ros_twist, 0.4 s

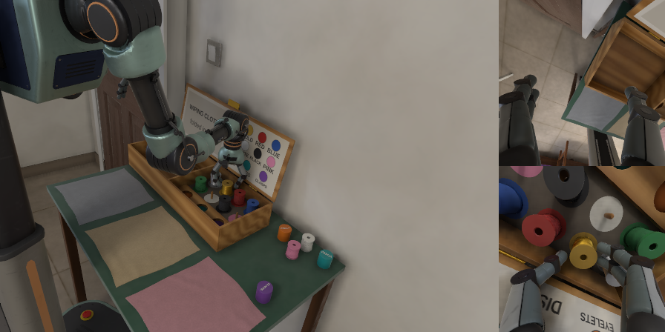R 487 -281 88, 0 0 -100, -24 97 0, 43, tips 0 -31 146, 12 30 146, -12 30 147. L 559 189 258, 0 0 -100, 0 -100 0, 126, tips 0 75 145, 12 -74 147, -12 -74 147. Base. Camera -405 -691 736, 81 31 -50, 42 -90 13

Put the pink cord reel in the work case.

right_twist: {linear: {x: -0.006, y: -0.013, z: 0.073}, angular: {x: 0.00, y: 0.00, z: 0.00}}
right_gripper: {position: 0.051}
right_thumb: {thumb_x: 0.000, thumb_y: -0.010, thumb_z: 0.000}
right_index: {index_x: 0.000, index_y: 0.009, index_z: 0.000}
right_middle: {middle_x: 0.000, middle_y: 0.009, middle_z: 0.000}
left_twist: {linear: {x: 0.000, y: 0.000, z: 0.000}, angular: {x: 0.00, y: 0.00, z: 0.00}}
left_gripper: {position: 0.126}
left_thumb: {thumb_x: 0.000, thumb_y: 0.000, thumb_z: 0.000}
left_index: {index_x: 0.000, index_y: 0.000, index_z: 0.000}
left_middle: {middle_x: 0.000, middle_y: 0.000, middle_z: 0.000}
cmd_vel: {linear: {x: 0.000, y: 0.000}, angular: {z: 0.000}}
